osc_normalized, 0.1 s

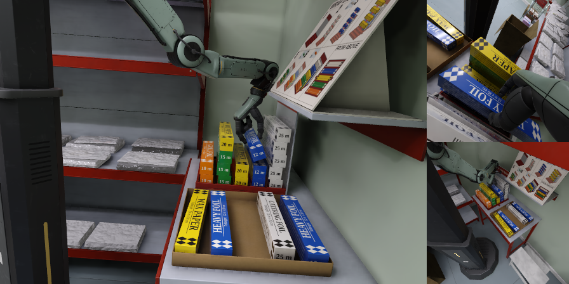R 626 -215 947, 23 -29 -93, -56 74 -37, 23, tips 19 30 148, 20 90 150, 8 55 75, -14 52 68. Base. Camera -382 -790 1210, 77 59 -25, 62 -78 7

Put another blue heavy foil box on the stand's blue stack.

[0.003, -0.005, -0.022, 0.000, 0.000, 0.000, 0.86, 0.000, 0.000, 0.000, 0.000, 0.000, 0.000, 0.000, 0.000, 0.000, 0.000, 0.000, 0.000, 0.000, 0.000, 0.000]
